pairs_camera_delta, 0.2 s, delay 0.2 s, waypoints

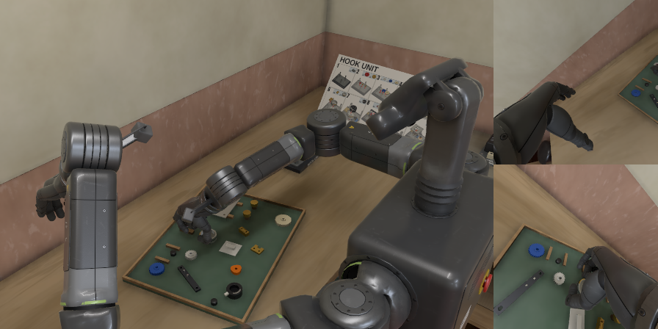R -132 182 1156, 1 84 54, -78 -34 53, 20, tips 16 22 106, 17 72 107, 6 43 74, -10 40 66, -21 40 59. L -280 99 802, 1 83 55, 78 34 -53, 96, tips 15 12 123, 21 -106 124, 4 -106 125, -13 -107 122, -28 -104 102. Base. Camera 845, -1 -84 -55

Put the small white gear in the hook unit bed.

R: position x=-9 y=+27 z=+1 rotation rx=+0.5 ry=-0.1 rz=+0.0 thumb thumb_x=+0 thumb_y=+0 thumb_z=+0 index index_x=+0 index_y=+0 index_z=+0 middle middle_x=+0 middle_y=+0 middle_z=+0 ring ring_x=+0 ring_y=+0 ring_z=+0 little little_x=-1 little_y=+0 little_z=-1 | L: position x=+0 y=-1 z=+0 rotation rx=-0.2 ry=-0.1 rz=+0.0 | base forward=+0 left=+0 turn_left=+0.0
